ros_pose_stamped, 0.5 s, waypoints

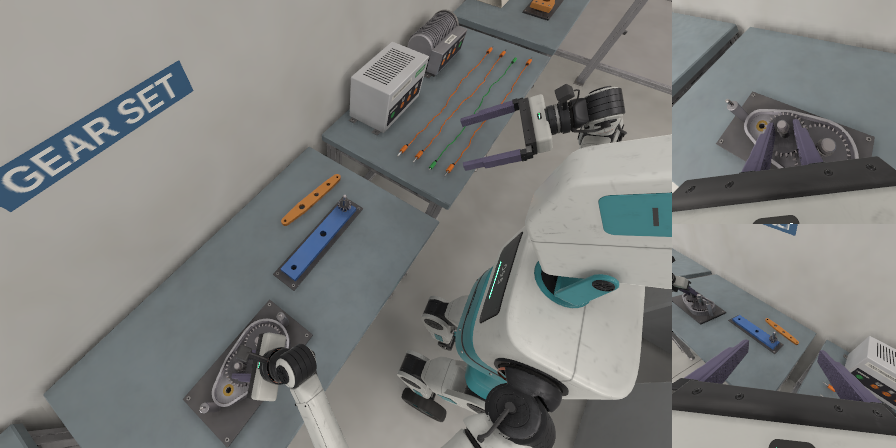R 329 -272 363, 80 27 -54, 37 -92 8, 128. L 586 431 89, 58 27 -77, 42 -91 0, 34. Base. Camera 339 367 922, 25 -43 -87, -87 -49 -1
right_pose: {position: {x: 0.3295, y: -0.2723, z: 0.3630}, orientation: {x: -0.856, y: -0.188, z: -0.478, w: 0.056}}
right_gripper: {position: 0.1280}
left_pose: {position: {x: 0.5860, y: 0.4314, z: 0.0891}, orientation: {x: -0.918, y: -0.201, z: -0.335, w: 0.074}}
left_gripper: {position: 0.0335}
base: {forward: 0.0000, left: 0.0000, turn_left: 0.000}

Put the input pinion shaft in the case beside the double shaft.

right_pose: {position: {x: 0.3293, y: -0.2726, z: 0.3632}, orientation: {x: -0.856, y: -0.187, z: -0.478, w: 0.055}}
left_pose: {position: {x: 0.5630, y: 0.4018, z: 0.1595}, orientation: {x: -0.918, y: -0.200, z: -0.335, w: 0.076}}
left_gripper: {position: 0.0435}
base: {forward: 0.0000, left: 0.0001, turn_left: 0.000}
